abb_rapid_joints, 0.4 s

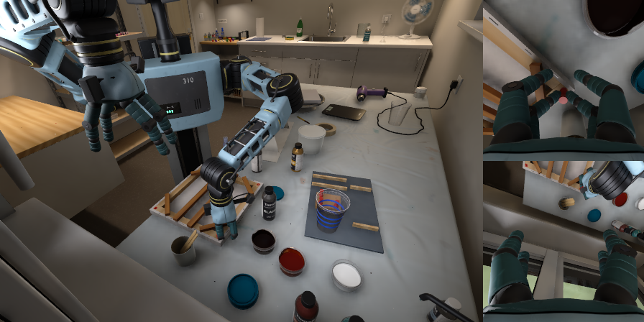R joints 138 18 -122 67 136 -98 -21, 509 -124 407, 0 0 -100, 50 87 0, 112, tips 19 -66 131, 19 66 131, -19 66 131, -19 -66 131. L joints 91 14 -113 82 97 -68 -118, 473 22 42, -3 -1 -100, 100 -8 -3, 29, tips 18 23 131, 19 -23 131, -19 -10 129, -19 10 128. Torso joints 641. Base. Camera 917 -56 602, -78 25 -57, 35 94 -6
T_ROB_R: MoveAbsJ [137.9,17.6,-121.7,66.6,135.7,-97.6,-21.0], vmax, fine, tool0;
T_ROB_R: g_MoveTo 111.7;
T_ROB_R: Set_thumb [18.6,-65.9,131.2];
T_ROB_R: Set_index [18.6,65.7,131.2];
T_ROB_R: Set_middle [-18.6,65.7,131.2];
T_ROB_R: Set_ring [-18.6,-65.7,131.2];
T_ROB_L: MoveAbsJ [91.4,13.6,-112.6,82.1,96.8,-68.2,-118.1], vmax, fine, tool0;
T_ROB_L: g_MoveTo 29.4;
T_ROB_L: Set_thumb [18.1,22.7,130.6];
T_ROB_L: Set_index [18.6,-22.9,130.9];
T_ROB_L: Set_middle [-18.6,-10.0,128.7];
T_ROB_L: Set_ring [-18.6,10.2,127.9];
Set_torso [640.6];
Set_base [0.0,0.0,0.0];

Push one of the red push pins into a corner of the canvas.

T_ROB_R: MoveAbsJ [137.7,17.3,-121.7,66.0,135.7,-97.7,-21.2], vmax, fine, tool0;
T_ROB_L: MoveAbsJ [89.6,12.8,-113.2,80.5,95.8,-67.1,-118.5], vmax, fine, tool0;
T_ROB_L: g_MoveTo 29.3;
T_ROB_L: Set_thumb [18.1,22.6,130.1];
T_ROB_L: Set_index [18.6,-22.6,130.8];
T_ROB_L: Set_middle [-18.6,10.0,117.7];
T_ROB_L: Set_ring [-18.6,-9.5,117.1];
Set_base [-0.2,0.0,0.0];
